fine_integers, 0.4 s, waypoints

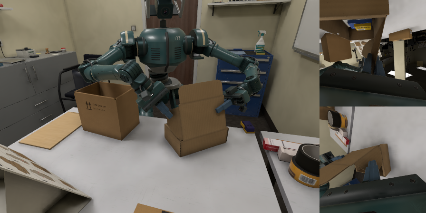R 571 -89 168, 12 61 -79, 21 -79 -58, 0. L 552 115 158, 30 -89 -34, 93 20 30, 9. Base. Camera 1132 -218 478, -89 15 -43, 18 98 -2
57123,-8948,16813,-24813,-2196,-2378,0,55155,11493,15823,13869,13893,-6211,857,0,0,0

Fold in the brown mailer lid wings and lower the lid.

56017,-8067,16385,-24828,-2239,-2254,14,55384,11583,15734,13752,14033,-6074,28,1,-12,-3
